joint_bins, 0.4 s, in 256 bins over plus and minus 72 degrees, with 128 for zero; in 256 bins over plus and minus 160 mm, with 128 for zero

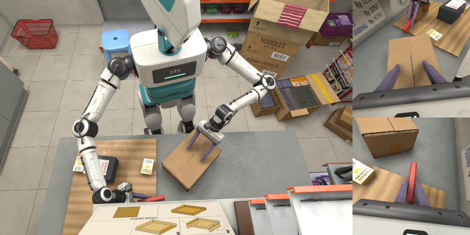R joints 64 45 -66 56 110 -71 -88, 603 -266 51, 17 61 -78, 99 -9 15, 22. L joints 62 44 -72 120 62 -59 15, 458 18 122, 34 -56 -76, -86 -50 -1, 79. Torso joints 360. Base. Camera 733 -180 1124, -44 14 -89, 29 96 1

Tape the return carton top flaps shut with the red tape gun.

114 149 143 163 140 152 131 0 128 128 128 128 128 128 128 160 128 128 128 128
